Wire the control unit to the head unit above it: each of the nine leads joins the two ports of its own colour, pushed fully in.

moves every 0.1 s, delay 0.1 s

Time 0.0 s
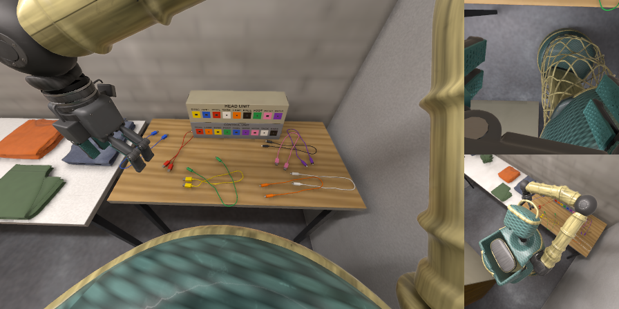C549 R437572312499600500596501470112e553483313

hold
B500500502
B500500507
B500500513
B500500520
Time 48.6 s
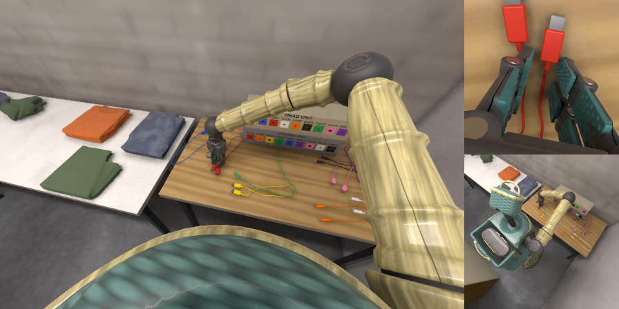C549 R482669386500600500423500563028e573544345

R500501500500500500472
R500501500
hold
hold
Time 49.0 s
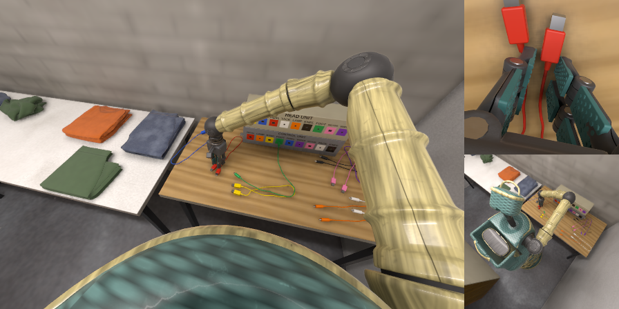C549 R482669386500600500423500563018e573544345

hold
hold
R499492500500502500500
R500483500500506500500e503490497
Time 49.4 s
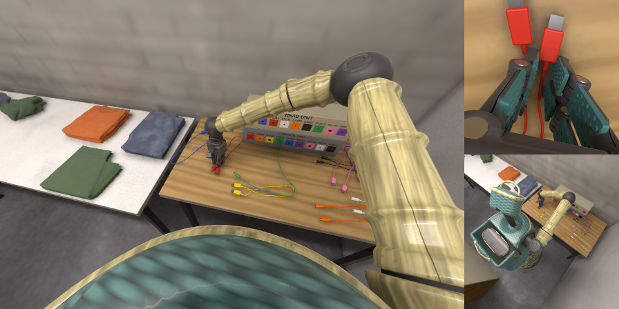C549 R482669386500600500423500563018e573544345

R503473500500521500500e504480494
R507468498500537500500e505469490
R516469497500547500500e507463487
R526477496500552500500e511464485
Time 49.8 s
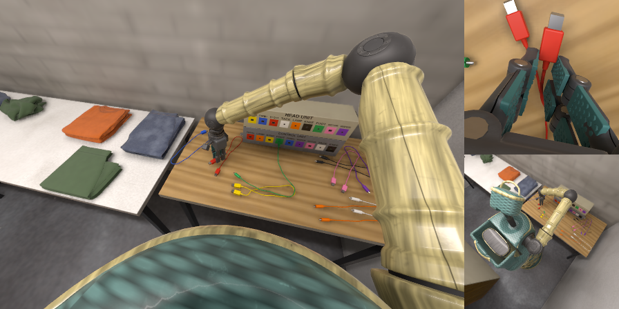C549 R484657385500600500454500589018e574535342

R533487494500554500500e511467485
R537496494500554500500e509471486
R538503496500554499500e506476488
R537506500500554499500
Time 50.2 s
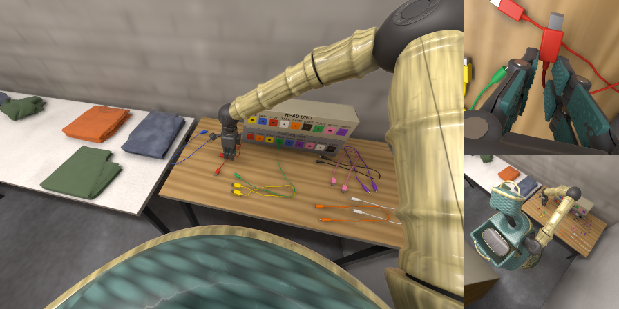C549 R499652383500600501532500595018e579520336

R535507508500554500500
R532507516500554500500e494490496
R527506524500554499500e491496500
R522506530500553499500
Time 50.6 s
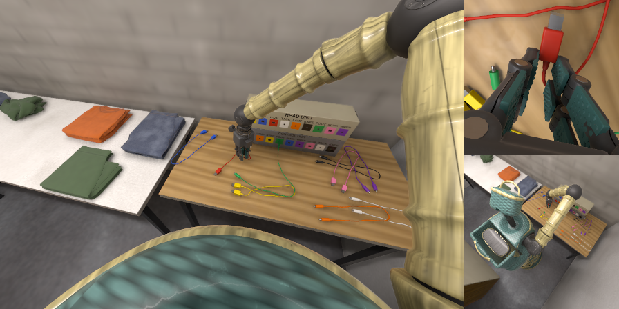C549 R514656388500600500591500541018e578513332

R516505535500548500500
R512504536500540500500
R508503530501524499500
R505502522501509499500e498510505
